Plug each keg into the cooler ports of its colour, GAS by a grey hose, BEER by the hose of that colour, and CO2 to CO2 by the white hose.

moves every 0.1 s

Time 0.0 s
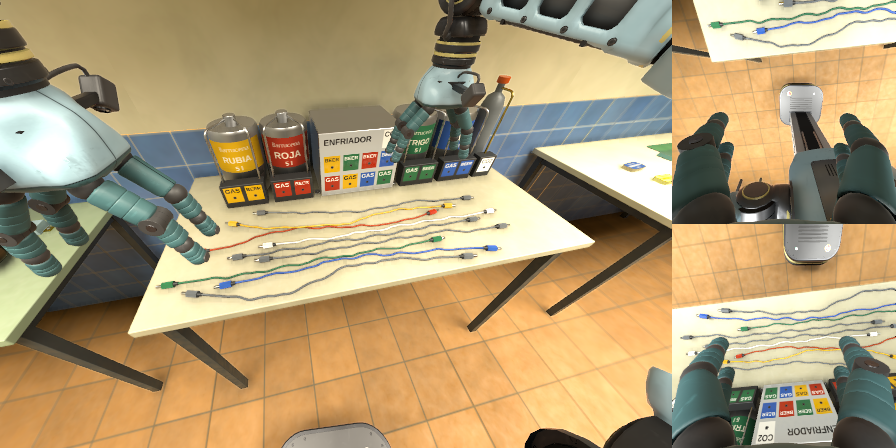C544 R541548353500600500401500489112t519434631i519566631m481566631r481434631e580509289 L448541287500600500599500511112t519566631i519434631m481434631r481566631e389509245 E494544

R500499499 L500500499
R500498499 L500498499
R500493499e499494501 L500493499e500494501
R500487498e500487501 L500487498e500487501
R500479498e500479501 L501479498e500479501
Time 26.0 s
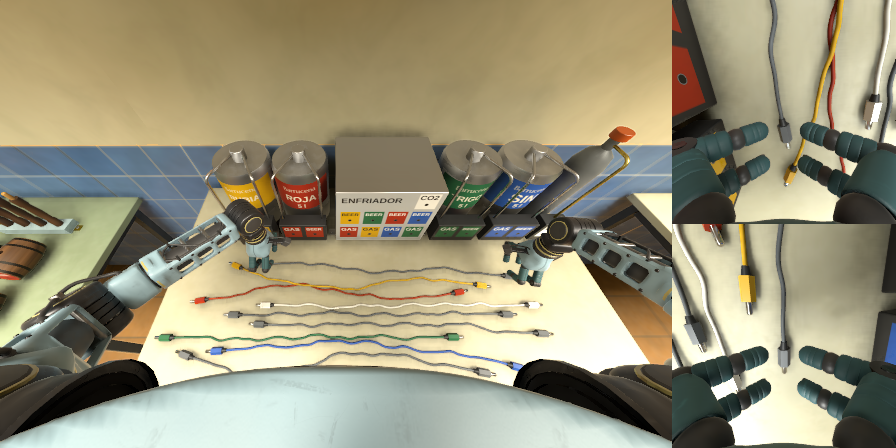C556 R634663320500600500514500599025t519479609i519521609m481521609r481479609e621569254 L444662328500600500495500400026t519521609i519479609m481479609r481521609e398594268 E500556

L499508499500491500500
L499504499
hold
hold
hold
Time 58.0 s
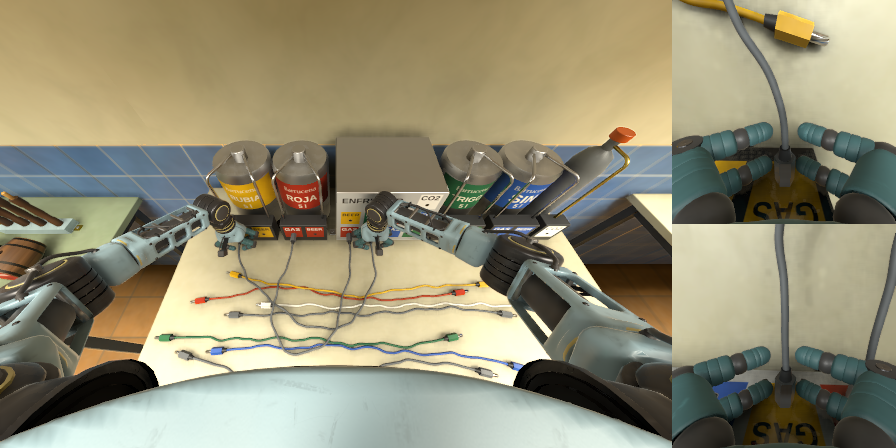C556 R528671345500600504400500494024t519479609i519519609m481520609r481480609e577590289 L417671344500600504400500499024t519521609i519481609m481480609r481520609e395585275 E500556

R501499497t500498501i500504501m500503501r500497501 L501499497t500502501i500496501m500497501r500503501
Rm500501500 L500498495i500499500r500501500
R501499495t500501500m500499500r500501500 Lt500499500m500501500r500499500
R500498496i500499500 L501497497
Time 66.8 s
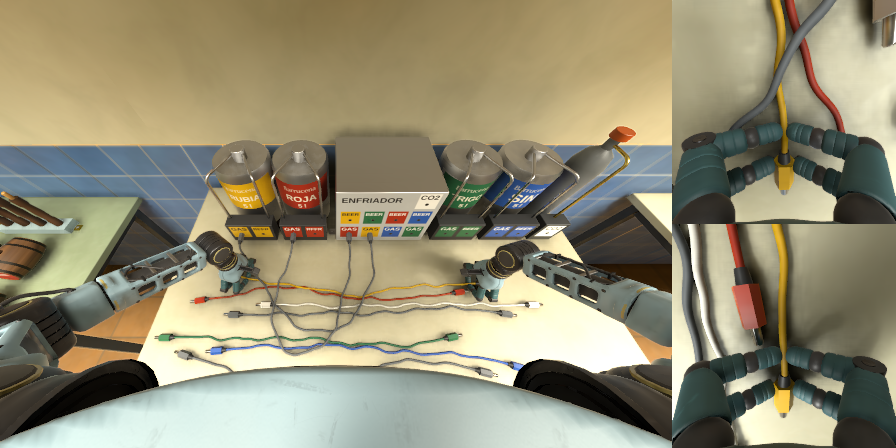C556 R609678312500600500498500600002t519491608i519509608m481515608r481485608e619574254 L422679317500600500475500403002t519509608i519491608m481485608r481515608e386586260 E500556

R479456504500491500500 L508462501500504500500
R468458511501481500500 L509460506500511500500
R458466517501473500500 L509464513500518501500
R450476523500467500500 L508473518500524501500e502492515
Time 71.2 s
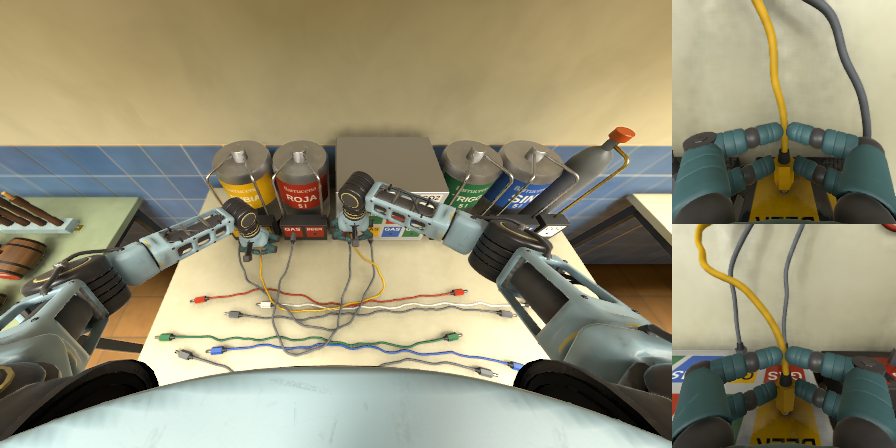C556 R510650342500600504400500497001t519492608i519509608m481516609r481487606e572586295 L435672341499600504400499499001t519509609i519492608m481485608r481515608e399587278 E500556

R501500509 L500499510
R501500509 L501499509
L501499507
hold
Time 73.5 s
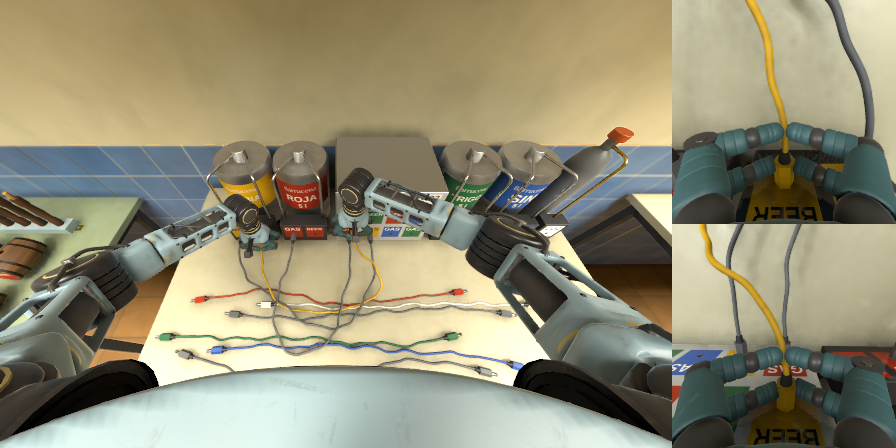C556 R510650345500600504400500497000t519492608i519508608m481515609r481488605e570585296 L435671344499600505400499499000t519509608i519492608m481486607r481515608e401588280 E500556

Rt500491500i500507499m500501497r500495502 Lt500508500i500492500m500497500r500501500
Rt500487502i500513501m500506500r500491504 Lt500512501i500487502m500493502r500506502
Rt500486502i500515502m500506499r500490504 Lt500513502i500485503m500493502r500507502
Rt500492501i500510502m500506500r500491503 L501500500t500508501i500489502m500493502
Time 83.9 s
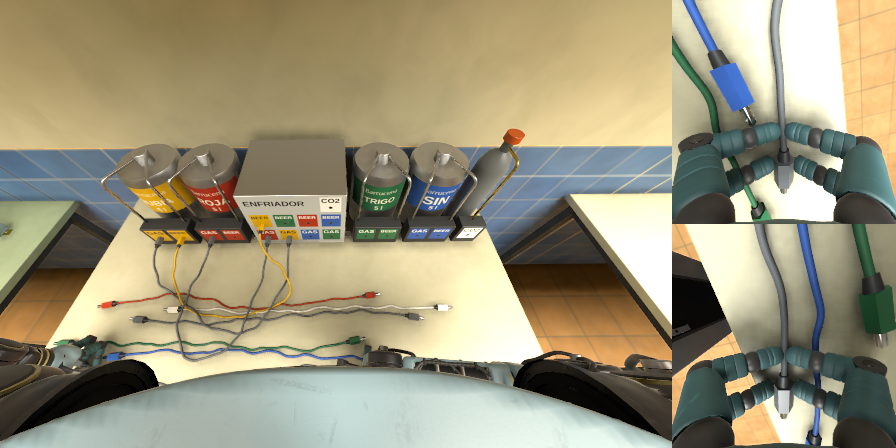C556 R521681252500600500522500598001t519493608i519509608m481515608r481484608e595606245 L332681256500600500474500403002t519508609i519489608m481484608r481516608e372562242 E500556

R501503500t500506496
Ri500491494m500491495r500509495
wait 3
R501501500 L502502501
R499495500 L504493500
R497487501 L507482500
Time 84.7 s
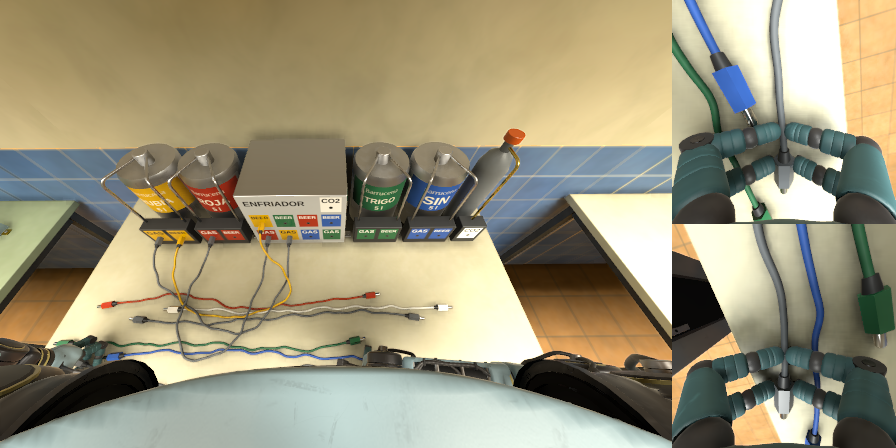C556 R521680252500600500522500597000t519493608i519509608m481515608r481485608e595606245 L333680256500600500474500403002t519508609i519490609m481485608r481515608e373561242 E500556

R495475503500499500500 L513465503500503500500
R495467507500497500500 L521455509500508500500
R495466519500492500500 L533456523501515500500
R496470533500486500500 L544464538501521500500
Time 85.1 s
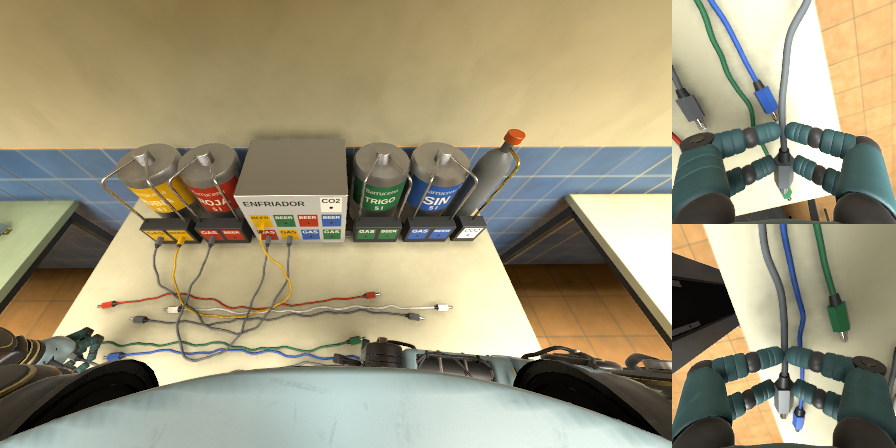C556 R519669256500600500517500599000t519493608i519509608m481515608r481485608e595606247 L341666260500600500464500407002t519508609i519490609m481485608r481515608e371547235 E500556

R497477545500481500500e495497533 L551474549501523500500
R498483551501478499500e495494536 L554480554500521500500
R499486552501477499500e495492536 L555483555500519500500
R499488550501476499500 L556484554501518500500
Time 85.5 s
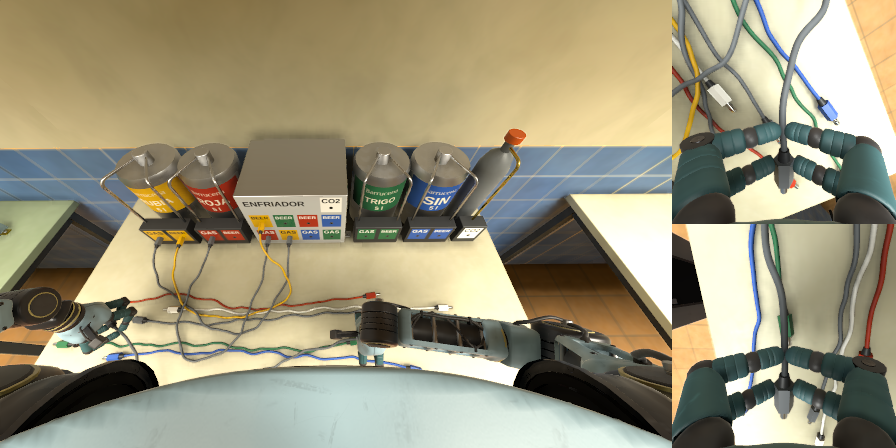C556 R518663273501600501491499600000t519493608i519509608m481515608r481485608e594605258 L359659278500600500442500419002t519508609i519490609m481485608r481515608e372542234 E500556

R500489548500475500500 L557484552501518500500
R500490546500475500500 L558484549501517500500
R500490545501475500500 L561484546501517500500
R500490544501475500500 L563485542501517500500
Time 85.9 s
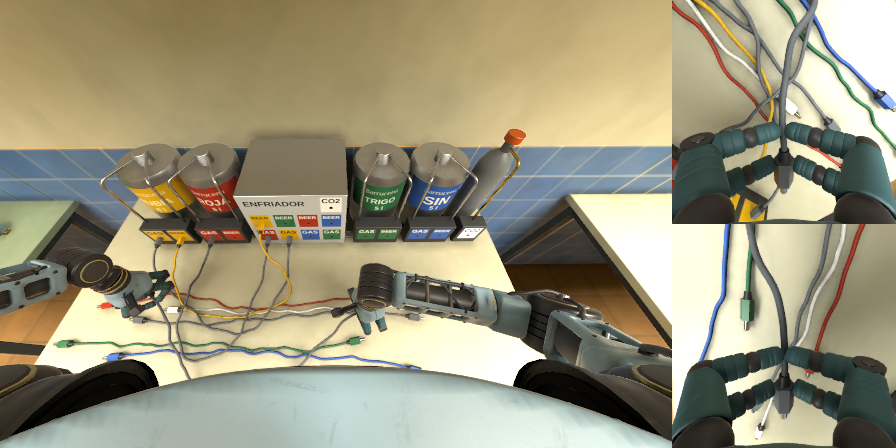C556 R518659289501600501462499592000t519493608i519509608m481515608r481485608e592601268 L379654296499600501426500433002t519508609i519490609m481485608r481515608e371546238 E500556

R500490541501474500500 L566486537501517500500
R500490537501474500500 L569486533501516500500
R500490533501475500500 L572486529501515500500
R500490531501475500500 L573486525501515500500
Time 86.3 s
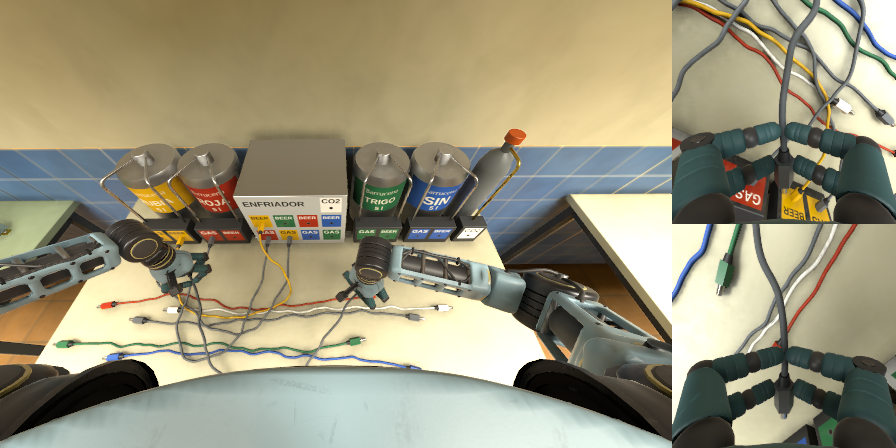C556 R517656302501600502435499576000t519493608i519509608m481515608r481485608e590597276 L403649307499600502415500448002t519508609i519490609m481485608r481515608e372556245 E500556

R500490528501475500500 L574487521501515500500
R500490525501475499500 L575488518501515500500e516534537
R500491521501475499500 L576488515501514500500e521533541
R500491519501475499500 L576488514500514500500
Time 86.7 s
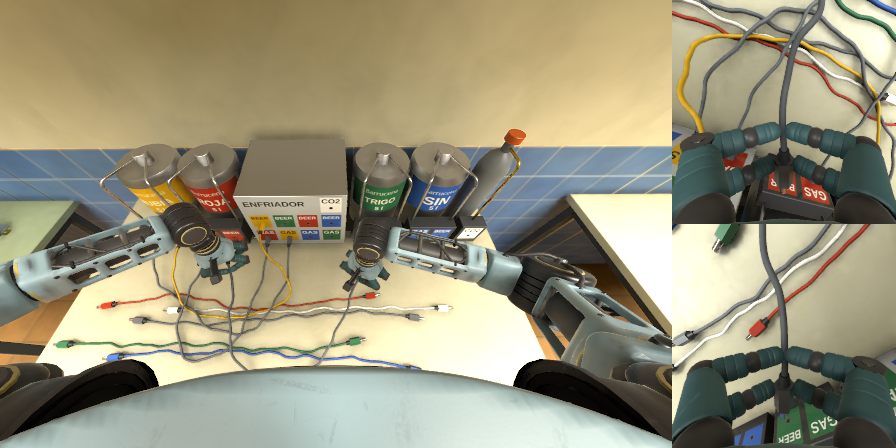C556 R517653311501600503416499554000t519493608i519509608m481515608r481485608e588593282 L428645314499600503407500464002t519508609i519490609m481485608r481515608e377568257 E500556

R499491517500475500500 L577488513500514500500
R500491516500475500500 L577489514501514500500
R500491516500475500500 L577491514501514500500
R500492516501475500500 L575495513501514500500
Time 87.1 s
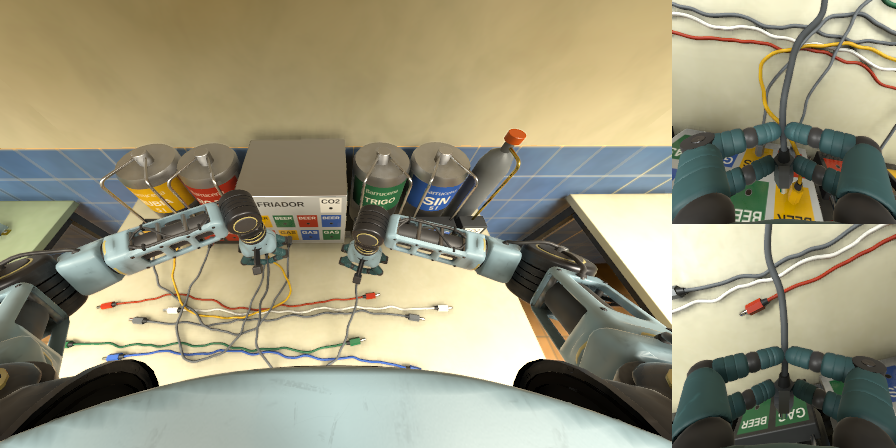C556 R517650316500600503404500529000t519493608i519509608m481515608r481485608e587589285 L451642319499600503402500478001t519508609i519490609m481485608r481515608e389579273 E500556

R499493517501477500500 L569503511500514500500
R499495515501479500500 L560511510501513500500
R499497513501484499500 L545516507501511499500
R499498509501488499500 L531516504501508499500
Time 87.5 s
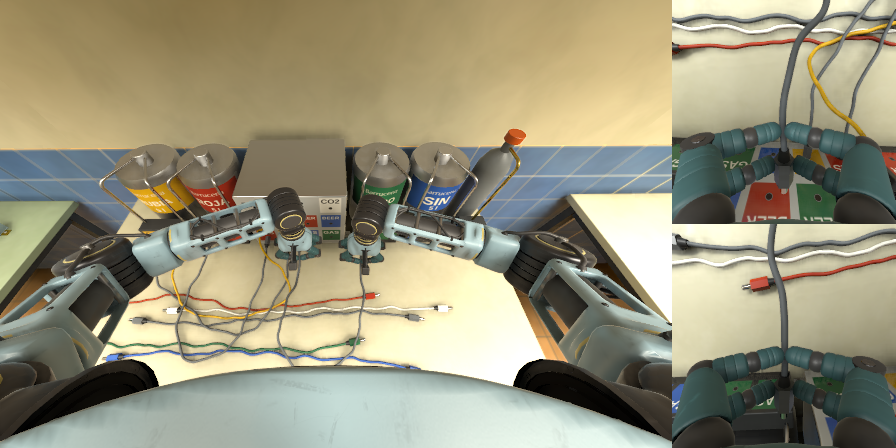C556 R516649322500600504400500502000t519493608i519509608m481515608r481485608e585586288 L474645323499600503400499495001t519508609i519490609m481485608r481515608e405586284 E500556

R499499505 L516511501501505499500e513503507
R500499501500497500500e500496504
hold
hold
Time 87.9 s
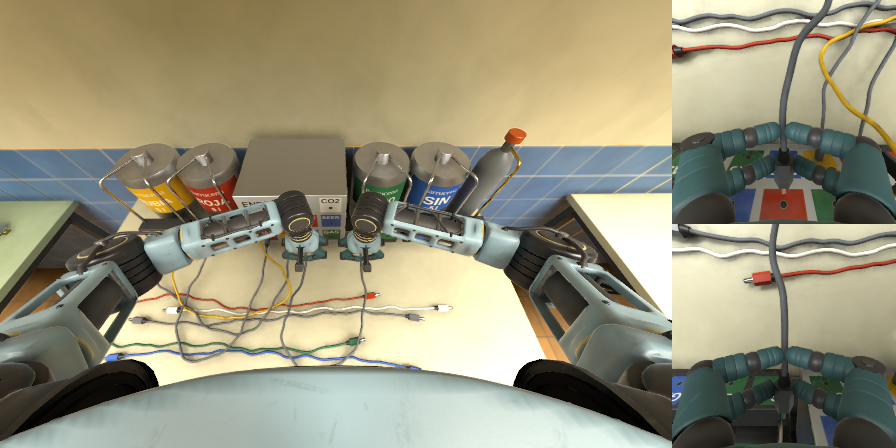C556 R516648324500600504400500498000t519493608i519509608m481515608r481485608e585585289 L477647323500600504400500498001t519508609i519490609m481485608r481515608e409586286 E500556

hold
R500500499
hold
hold
L499500499
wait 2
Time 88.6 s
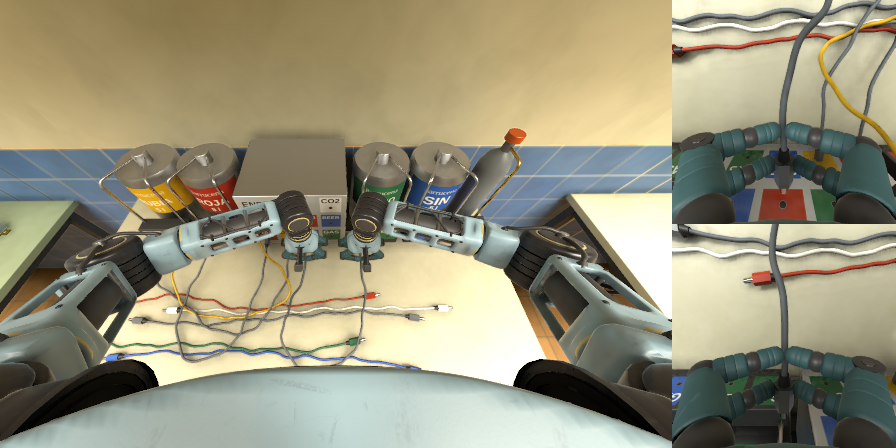C556 R516648324500600504400500498000t519493608i519509608m481515608r481485608e585585290 L476647323500600504400500498001t519508609i519490609m481485608r481515608e409586286 E500556

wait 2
B500499500
B500497500
B501494500
B501492500
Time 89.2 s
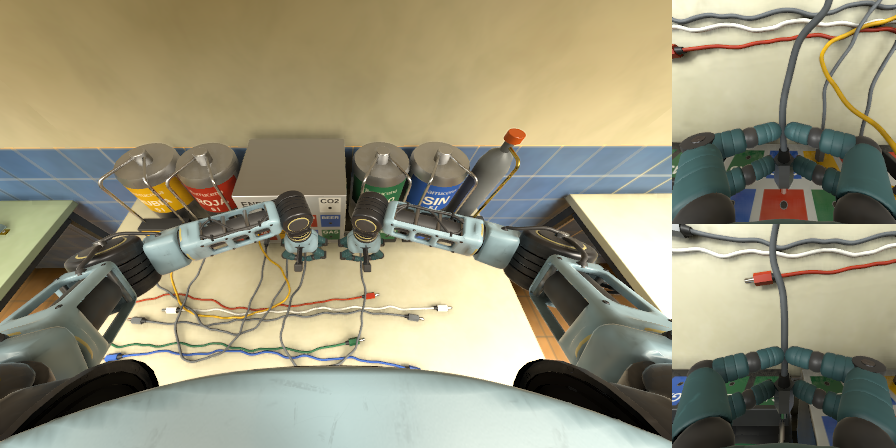C556 R516648324500600504400500498000t519493608i519509608m481515608r481485608e586585290 L477647323500600504400500498001t519508609i519490609m481485608r481515608e409586286 E500556

B502490500
B501490500
B501490500
B501492500
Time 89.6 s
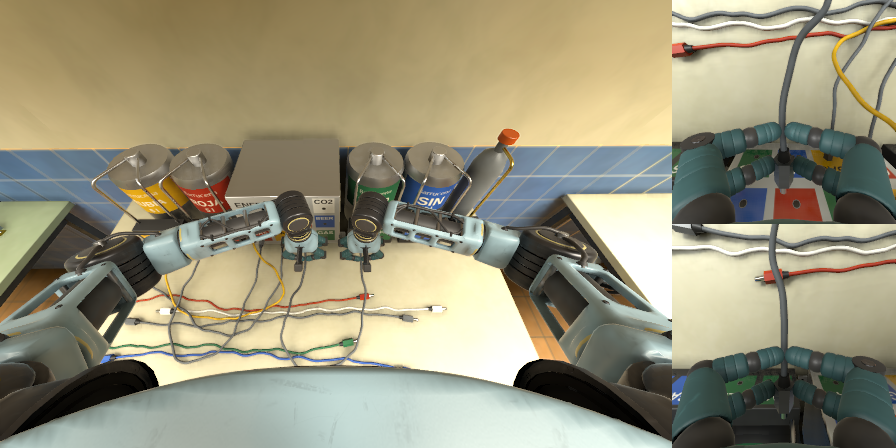C556 R516648324500600504400500498000t519493608i519509608m481515608r481485608e585585289 L476647323500600504400500498001t519508609i519490609m481485608r481515608e408586286 E500556

B501493500
B501495500
hold
hold
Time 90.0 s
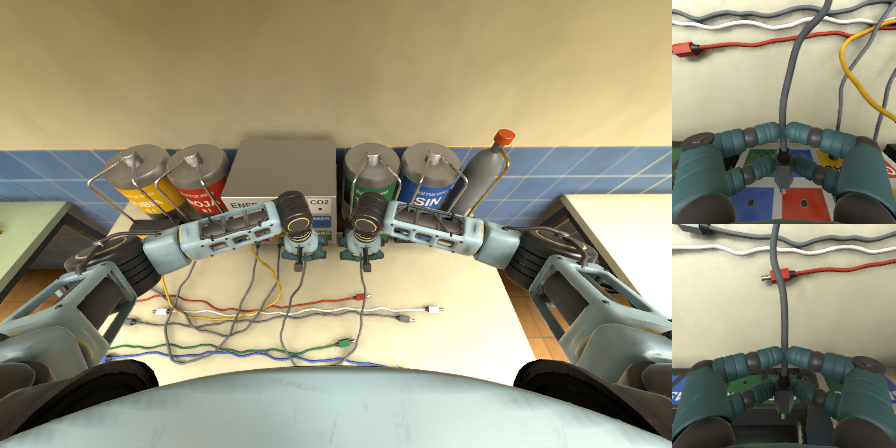C556 R516648324500600504400500498000t519493608i519509608m481515608r481485608e585585290 L476647323500600504400500498001t519508609i519490609m481485608r481515608e408586286 E500556

hold
hold
hold
hold
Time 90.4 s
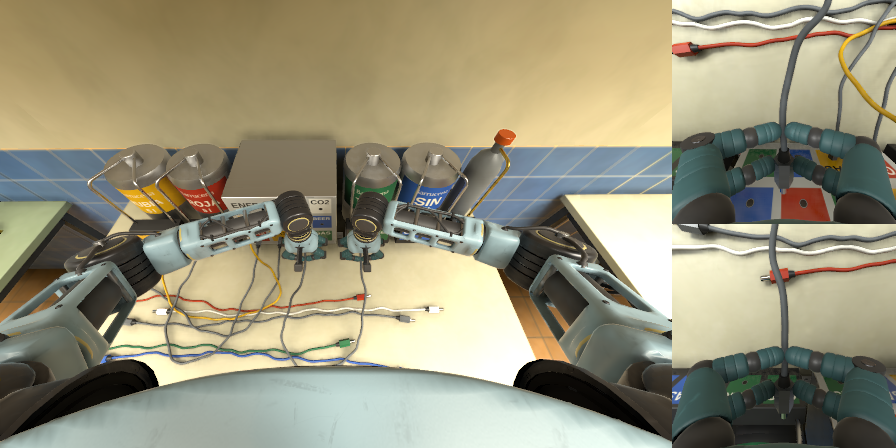C556 R516648324500600504400500498000t519493608i519509608m481515608r481485608e585585290 L476647323500600504400500498001t519508609i519490609m481485608r481515608e409586286 E500556

R500513503 L500513503
R500527507 L500529507
R500546512 L500547511
R500554515 L499556514
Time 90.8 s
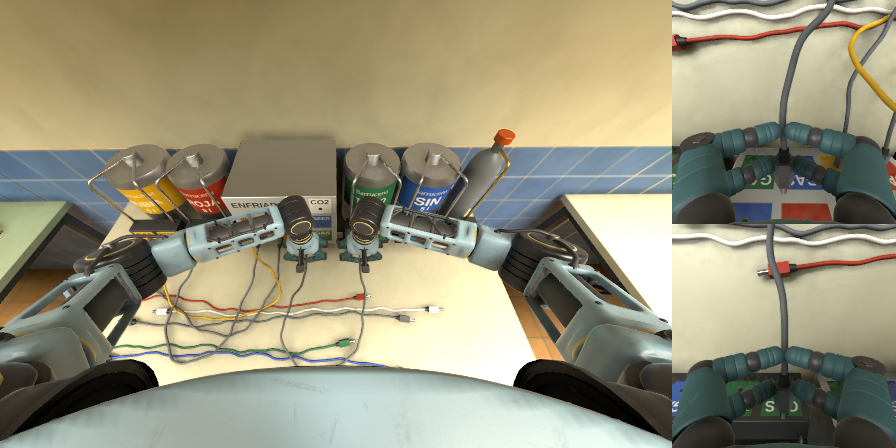C556 R516656326500600504400500498000t519493608i519509608m481515608r481485608e583587289 L476655326500600504400500498001t519508609i519490609m481485608r481515608e411589286 E500556

R500550513 L499551512
R500537510 L499539509
R500520505 L500522504
hold
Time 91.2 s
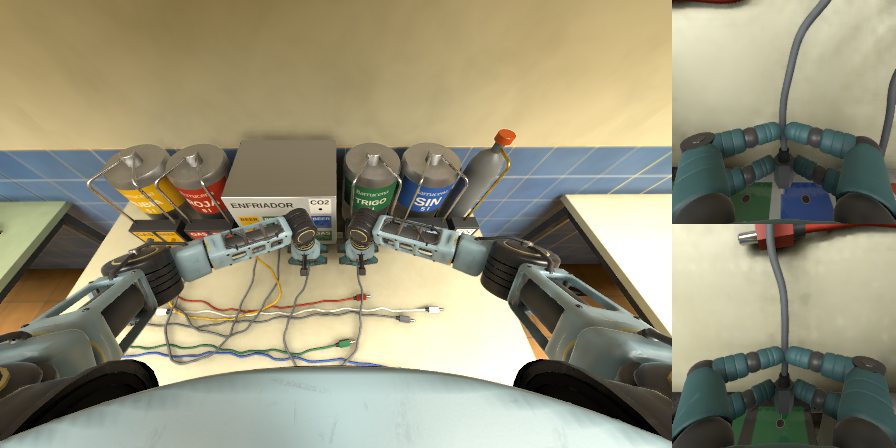C556 R516670330500600503400500498000t519493608i519509608m481515608r481485608e577592288 L476670329500600503400500498001t519508609i519490609m481485608r481515608e416593284 E500556

hold
R500500499
hold
R500500500
